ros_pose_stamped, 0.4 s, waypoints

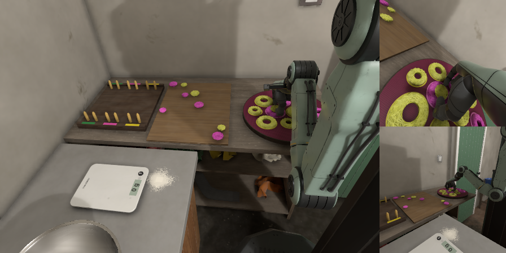R 147 -433 38, -1 0 -100, 16 -99 0, 22, tips 22 28 129, 23 84 130, 9 54 76, -14 51 67. Base. Camera 251 389 642, 24 -72 -66, -97 -25 -8
pose: {position: {x: 0.1469, y: -0.4330, z: 0.0376}, orientation: {x: -0.997, y: -0.078, z: 0.003, w: 0.001}}
gripper: {position: 0.0222}
thumb: {thumb_x: 0.0224, thumb_y: 0.0277, thumb_z: 0.1291}
index: {index_x: 0.0225, index_y: 0.0836, index_z: 0.1304}
middle: {middle_x: 0.0085, middle_y: 0.0544, middle_z: 0.0759}
ring: {ring_x: -0.0142, ring_y: 0.0514, ring_z: 0.0674}
base: {forward: 0.0000, left: 0.0000, turn_left: 0.000}

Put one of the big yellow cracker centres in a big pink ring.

pose: {position: {x: 0.1471, y: -0.4323, z: 0.0319}, orientation: {x: -0.997, y: -0.078, z: 0.003, w: 0.001}}
gripper: {position: 0.0070}
thumb: {thumb_x: 0.0232, thumb_y: 0.0314, thumb_z: 0.1278}
index: {index_x: 0.0229, index_y: 0.0789, index_z: 0.1290}
middle: {middle_x: 0.0087, middle_y: 0.0536, middle_z: 0.0764}
ring: {ring_x: -0.0138, ring_y: 0.0510, ring_z: 0.0676}
base: {forward: 0.0000, left: 0.0001, turn_left: 0.000}
